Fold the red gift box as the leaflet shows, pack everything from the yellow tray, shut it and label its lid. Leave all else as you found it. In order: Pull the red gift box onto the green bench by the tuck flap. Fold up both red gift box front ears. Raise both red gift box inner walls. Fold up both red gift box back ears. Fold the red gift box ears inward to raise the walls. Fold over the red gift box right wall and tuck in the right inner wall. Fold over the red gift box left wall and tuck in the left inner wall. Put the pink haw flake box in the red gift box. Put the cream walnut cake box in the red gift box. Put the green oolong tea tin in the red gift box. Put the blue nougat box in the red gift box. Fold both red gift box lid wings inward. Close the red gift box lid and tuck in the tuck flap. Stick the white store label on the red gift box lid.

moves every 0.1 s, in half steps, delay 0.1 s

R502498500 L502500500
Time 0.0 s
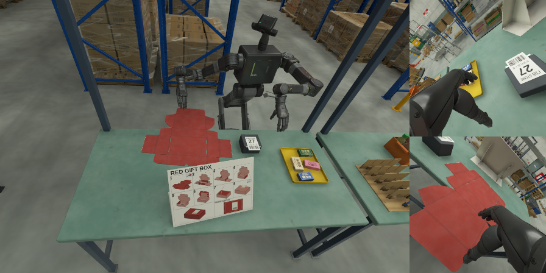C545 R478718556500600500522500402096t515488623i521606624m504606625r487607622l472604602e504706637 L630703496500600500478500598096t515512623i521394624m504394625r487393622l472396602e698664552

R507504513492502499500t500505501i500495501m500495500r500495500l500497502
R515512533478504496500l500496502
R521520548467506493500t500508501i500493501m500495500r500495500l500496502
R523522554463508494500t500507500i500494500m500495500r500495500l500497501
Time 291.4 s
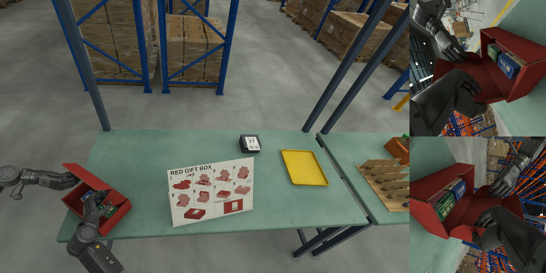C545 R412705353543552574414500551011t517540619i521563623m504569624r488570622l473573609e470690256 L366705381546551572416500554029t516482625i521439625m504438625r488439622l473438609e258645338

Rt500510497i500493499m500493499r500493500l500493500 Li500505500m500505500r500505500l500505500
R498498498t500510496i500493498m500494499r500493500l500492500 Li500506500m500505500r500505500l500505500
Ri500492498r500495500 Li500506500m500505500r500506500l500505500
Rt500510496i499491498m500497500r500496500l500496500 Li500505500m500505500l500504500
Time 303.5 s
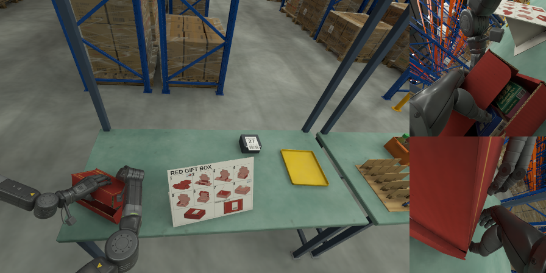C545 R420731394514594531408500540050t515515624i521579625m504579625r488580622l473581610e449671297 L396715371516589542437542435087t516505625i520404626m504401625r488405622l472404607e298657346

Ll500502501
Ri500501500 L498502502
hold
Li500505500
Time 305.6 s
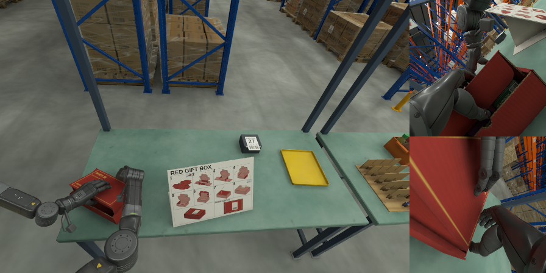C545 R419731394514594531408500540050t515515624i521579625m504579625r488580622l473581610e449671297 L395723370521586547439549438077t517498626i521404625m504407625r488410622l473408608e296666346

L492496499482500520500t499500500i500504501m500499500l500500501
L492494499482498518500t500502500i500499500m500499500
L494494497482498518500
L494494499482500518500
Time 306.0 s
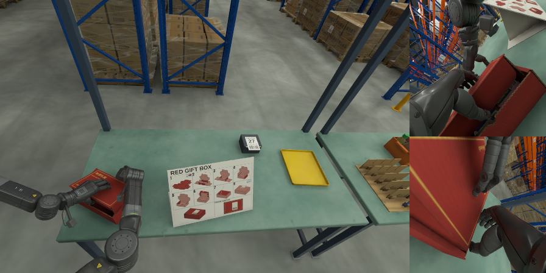C545 R419731394514594531408500540050t515515624i521579625m504579625r488580622l473581610e449671297 L394722369511593536434534433082t517500625i521402625m504405625r488410622l473409609e298659346

Ri501500501 L494494499482500518500t499499500i500502500m500501500r500499500l499496499e518462498
L494496499482500518500t499500501i500501501m500499501r500497500l500496498
L494498497482500520500
Ri501499500 L494500497482500518500t499499500i499502501m500499500r500497500l500497499
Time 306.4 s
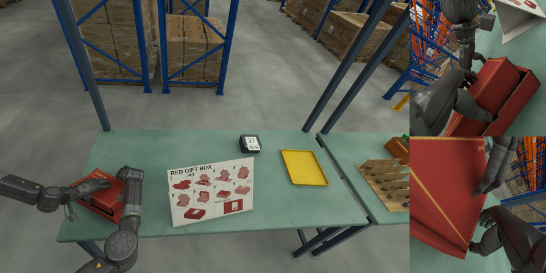C545 R419731394514594531408500540050t515515624i521580626m504579625r488580622l473581610e449671297 L393720368500597525431518430089t518505625i521399624m504402625r488408622l473407607e301652346

L494504497484498518500t498498500i499501501m501499500r500497500l500497499
L491514495484498518500t498500500i499500501m501497500r500495500l500496498
L489522491487500513500t497504498i500499500m500494500r500490500l500494497
L489526491493500509500t497505498i500501500m500496500r500493500l499493496
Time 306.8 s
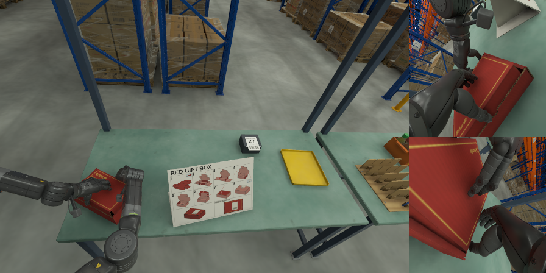C545 R419731394514594531408500540050t515515624i521579626m504579625r488580622l473581610e448671297 L392721367490598515430504428093t516506625i521396624m505399625r488403622l473404606e304649346

L489526493t499505498i500499499m500493500r500493500l499493496
L491522493t500504499i500499500r500496500l499495497
L493514495i500501501m499496500l499496498
Ri501499499 Li500500501
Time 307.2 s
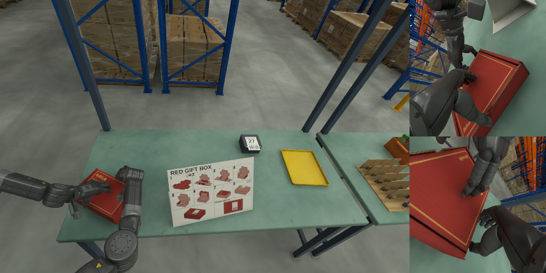C545 R419730394514594531408500540050t515515624i521579626m504579625r488580622l473581610e449671297 L391725366488598514430502428096t515511623i521395624m504393625r488394622l473398604e304651346

L496510500
Li501500500m500498501
hold
Lm500498501
hold
Li501499499
Ri500501501
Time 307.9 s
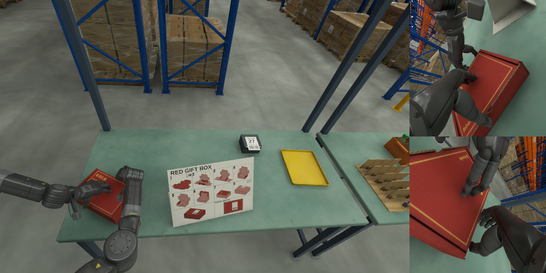C545 R419731394514594531408500540049t515515624i521578625m504579625r488580622l473581610e448671297 L391725366489598515430503428096t515512623i521395624m504393625r488393622l472396602e304651346

hold
hold
Li499500501
Lm500498501
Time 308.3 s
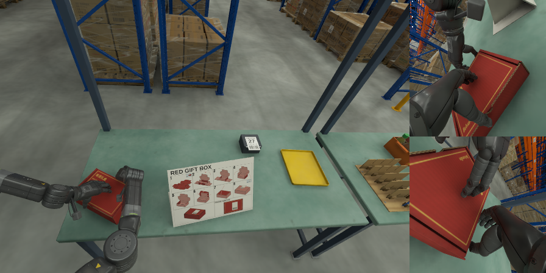C545 R419731394514594531408500540050t515515624i521580626m504579625r488580622l473581610e448671297 L391725366489598515430503428096t515512623i522394623m504393625r488393622l472396602e304651346

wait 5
Lm500498500
hold
Ri501499499
hold
hold
Ri501500500
hold
hold
hold
Ri501501501
hold
hold
hold
Li501500500m499499500
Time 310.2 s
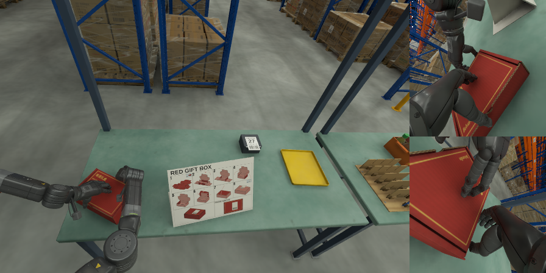C545 R419731394514594531408500540050t515515624i521580626m504579625r488580622l473581610e448671297 L391725366489598515430503429096t515512623i521394624m504393625r488393622l472396602e304651346

hold
hold
hold
Lm500499501
hold
Li500499500
hold
hold
Ri501499499
hold
hold
hold
hold
hold
Ri501501500
Ri501501501 Li500501500
hold
Lm500499501
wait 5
R503458508505510510500t500504500i500495500m500496500r500495500l500497500 L486474501492512503500i500502500
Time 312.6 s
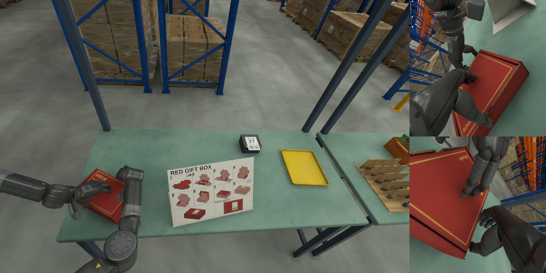C545 R419731394514594531408500540050t515515624i521580626m504579625r488580622l473581610e448671297 L391725366489598515430503429096t515512623i521394624m504393625r488393622l472396602e304651346

R508416515512520519500t500510500i500490500m500490500r500490500l500492500 L475444507490526503500t500492502i500509503m500503501r500503500l500502501e454456503
R509388511514526525500t500504500i499498500m500499500r500494500l499494500 L456432518492532501500t500486502i500513502m500510500r500508500l500506503
R502390498514526525500t501518497i499492498m500496499r500495500l499494500e545460467 L432452523494534501500t500484501i500514501m500512499r500511500l500508504
R497388492514528525500t500501500i500495500m500496500r500496500l500499500e545456463 L415472533494532499500t500488500m500510499r500511500
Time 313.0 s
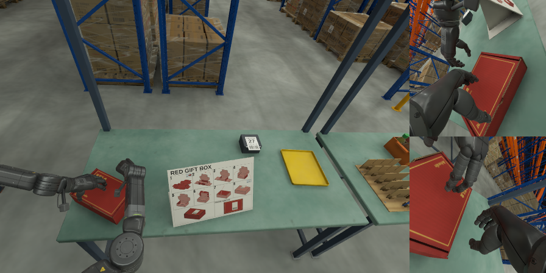C545 R421715396506593536416485552038t515521624i521574626m504574625r488572622l473575610e454667294 L385716369490599512419499442084t515502625i521406626m504399626r488399622l472400604e296645346

R495392490514526523500t500501501m500496500l500496500e539456464 L407484537494532499500t500490500i500508499m500511500r500511500l500505502
R501396488514526525500t499497502m500496501e535460466 L406488541496532498500t500488500i500510500m500512500r500511500l500507503
R509400485514526525500t501511498i500495498m500498499e534460460 L406490541496532498500t500487500i500511500m500512500r500512500l500512503
R518408482514526525500t502526492i499487496m500493498e532464459 L407490539494532501500t500489500i500512500m500512500r500512500l500515502
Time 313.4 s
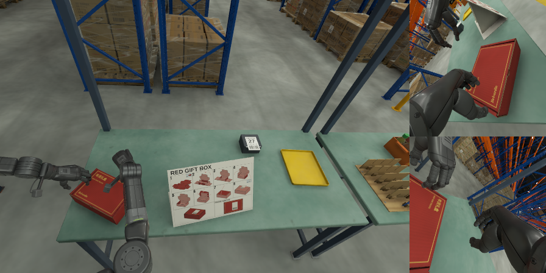C545 R421693395498589545431466564028t515525625i521568626m504569625r488568622l472571610e463658286 L366713376494599510408498462056t515487625i521418626m504414625r488414622l472408608e276643344

R528414477514526525500t500499500i500501500m500499500 L407490537494532501500t500498500i500505500m500512500r500512500l500513500
R542426474512526525500i500505502 L407490537496532500500t500499500i500504500m500505500r500505500l500508499
R551434469512526525500 L407490537496532498500t500502500r500504500
R565444465512528525500 L407490539496532498500t500493499i500506499m500500499
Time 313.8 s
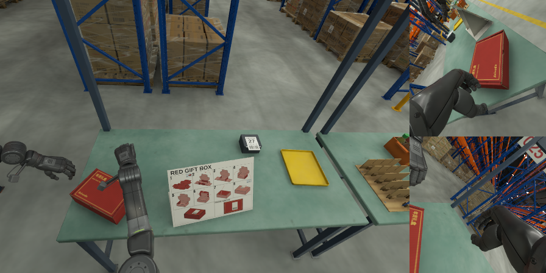C545 R427676391493584555451449571022t515530624i521566625m504567625r488568622l472570610e470651276 L347711384496600508402497483040t515481625i521426626m504425625r488425622l472424609e261648340

R575450463514528525500 L407490539494532501500t500499500i500501500m500503500
R584458460514526525500 L407488539494532501500t500495499i500503499m500502500e487512493
R590462457514526525500 L409488537496532498500t500501500i500498500m500502500
R594466457512526525500 L407488539496532498500
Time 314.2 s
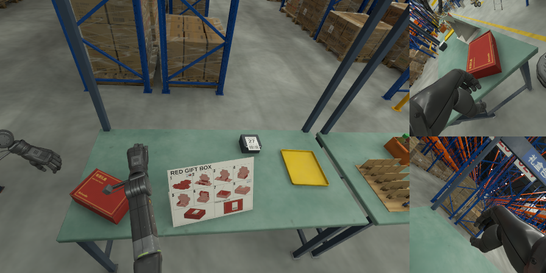C545 R443666384490576564475436572025t515527624i521567626m504567625r488568622l472570610e476650263 L328709392498600504400498505034t515477624i521430625m504427625r488427622l472425609e255653337

R590466457512526525500 L409490539496532500500
R592464457514526525500 L407492539496532500500
R590464457514526523500 L415492536496530500500
R592464457512528523500e507514449 L444494522498520500500
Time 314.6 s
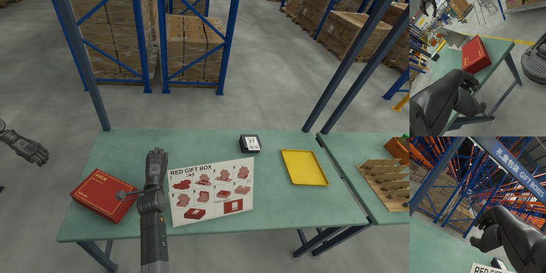C545 R463659376491568573501427568026t515527624i521567626m504567625r488568622l472570610e480655249 L309707400500600501404500527036t515479624i521428625m504428625r488427622l472425609e257656339

R586466459512526523500e505508453
R553476471510516515500e505506469 Le506492503
R519490486
hold
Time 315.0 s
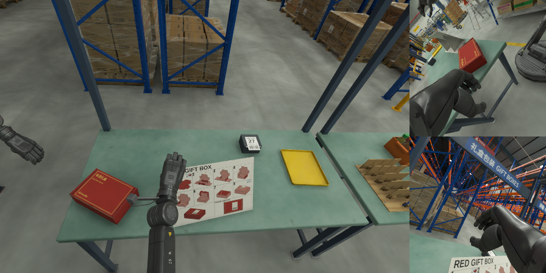C545 R477653369493561579520423561026t515527624i521567626m504567625r488568622l472570610e482657240 L305707402500600501406500533036t515479624i521428625m504428625r488427622l472425609e262656340

L498500500
hold
hold
hold
B500498501
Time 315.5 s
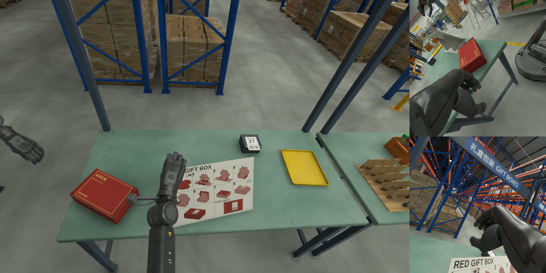C545 R477653370493561579520423561026t515527624i521567626m504567625r488568622l472570610e482657240 L305707402500600501406500533036t515479624i521428625m504428625r488427622l472425609e262655340

B501493503
B501488505
B501484506
R506500497 B502480507
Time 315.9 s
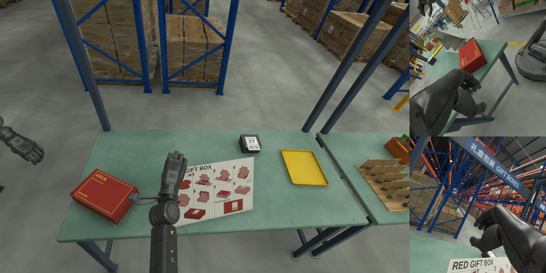C545 R479653371493561579519423561026t515527624i521567626m504567625r488568622l472570610e484657241 L306707401500600501405500532036t515479624i521428625m504428625r488427622l472425609e264655339

B503475510
B503471512
B503467513
B504463514
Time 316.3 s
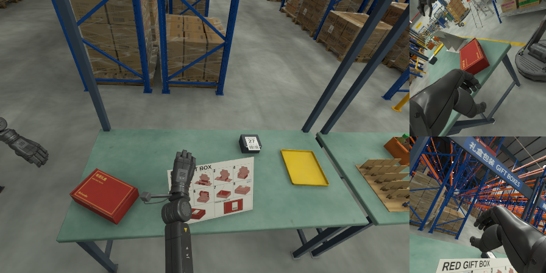C545 R486653373490561578517423562026t515527624i521567626m504567625r488568622l472570610e495657243 L313707398500600501404500529036t515479624i521428625m504428625r488427622l472425609e271655335

B504459517
B505455518
B505451519
B506448520
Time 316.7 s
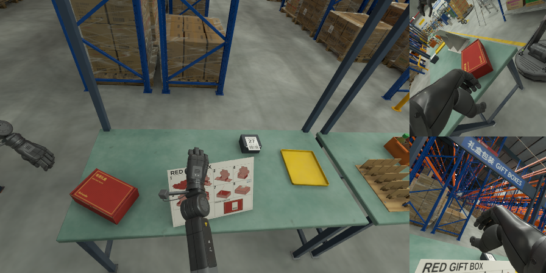C545 R498653377486561578514423563026t515527624i521567626m504567625r488568622l472570610e512657247 L323707393500600501403500524036t515479624i521428625m504428625r488427622l472425609e285655328

B506445522
B506444523
B506441524
B507439524
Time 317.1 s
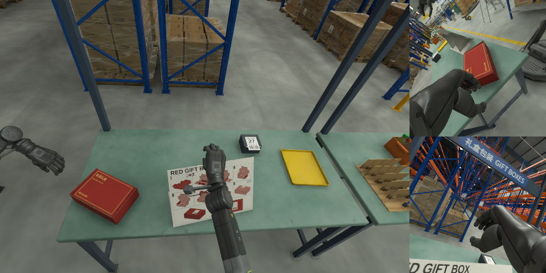C545 R514654383481561577510423564026t515527624i521567626m504567625r488568622l472570610e536657255 L338707387500600501401500517036t515479624i521428625m504428625r488427622l472425609e303655320

B507436525
B507436525
B508434526
B508434527
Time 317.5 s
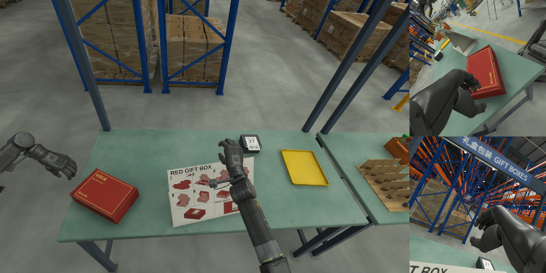C545 R530653391475561575505423564026t515527624i521567626m504567625r488568622l472570610e562657265 L355707382500600501400500510036t515479624i521428625m504428625r488427622l472425609e325655312

B508433527
B508432527
B508432527
B507433527
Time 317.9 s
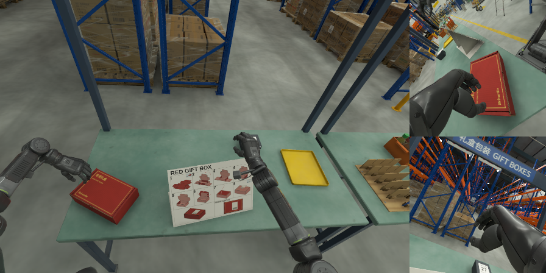C545 R547653402469561573499423564026t515527624i521567626m504567625r488568622l472570610e589657279 L374707378500600501400500501036t515479624i521428625m504428625r488427622l472425609e350655306

B507434526
B507435526
B508435526
B507437525
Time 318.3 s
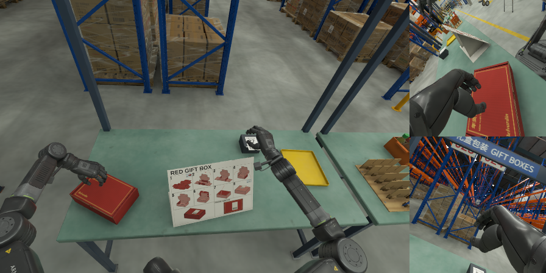C545 R563653413463561570494423564026t515527624i521567626m504567625r488568622l472570610e615657294 L392707375500600501400500493036t515479624i521428625m504428625r488427622l472425609e374655302

B507439524
B506441524
B506445522
B506447521
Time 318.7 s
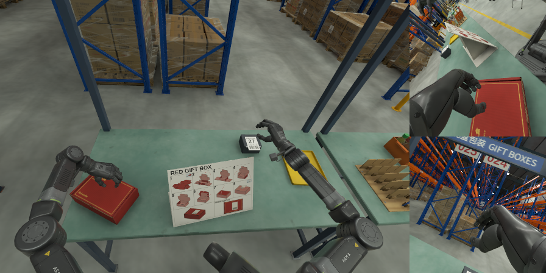C545 R577654425458561567490423563026t515527624i521567626m504567625r488568622l472570610e638657310 L409707374500600501401500486036t515479624i521428625m504428625r488427622l472425609e397655299

B506449520
B505453519
B504456517
B504460516
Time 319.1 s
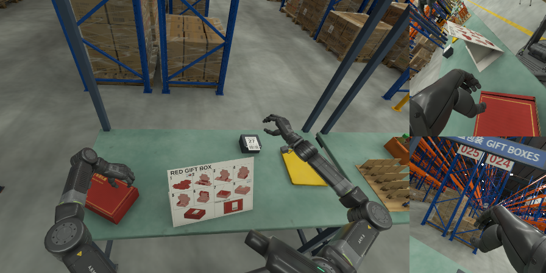C545 R587654435454561564486423563026t515527624i521567626m504567625r488568622l472570610e656657325 L423707374500600501402500480036t515479624i521428625m504428625r488427622l472425609e415655299

B504464514
B503468513
B503473511
B502477509
